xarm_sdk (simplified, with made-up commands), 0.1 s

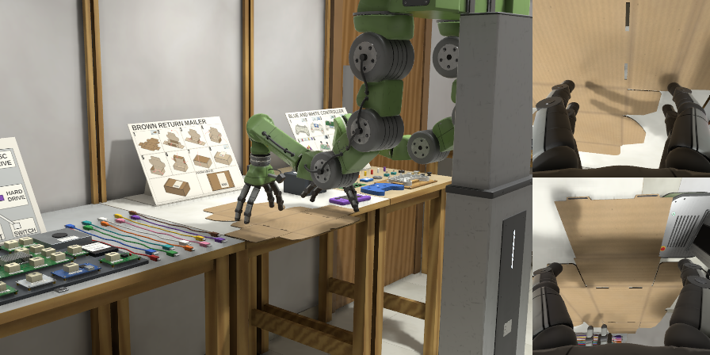R 476 -152 29, 2 27 -96, -100 -1 -2, 126, tips 18 -87 138, 18 85 141, -18 101 131, -18 -101 131. L 544 109 41, 10 -9 -99, 1 100 -9, 126, tips 19 73 146, 18 -74 147, -18 -74 147, -18 74 147. Base. Camera -755 1526 500, 66 -73 -18, -74 -67 0
right.set_servo_cartesian([476.3, -151.8, 29.2, -178.8, 15.6, -89.3])
right.set_gripper_position(850)
right.move_thumb(18.4, -86.9, 138.3)
right.move_index(18.4, 85.4, 140.9)
right.move_middle(-18.4, 100.6, 130.7)
right.move_ring(-18.4, -100.6, 130.7)
left.set_servo_cartesian([544.5, 109.3, 41.1, -174.6, 5.9, 179.9])
left.set_gripper_position(850)
left.move_thumb(18.7, 73.4, 146.2)
left.move_index(18.4, -74.1, 146.5)
left.move_middle(-18.4, -74.1, 146.5)
left.move_ring(-18.4, 74.0, 146.6)
base.move(0.0, 0.0, 0.0)

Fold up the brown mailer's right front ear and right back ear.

right.set_servo_cartesian([476.6, -155.1, 32.9, -175.3, 17.8, -88.3])
right.move_thumb(18.4, -86.0, 138.4)
right.move_index(18.4, 85.7, 140.7)
right.move_middle(-18.4, 100.1, 131.0)
right.move_ring(-18.4, -100.1, 131.0)
left.set_servo_cartesian([496.2, 98.7, 36.6, -177.6, 2.5, 179.6])
left.move_thumb(18.7, 74.4, 146.2)
base.move(0.0, 0.2, 0.0)
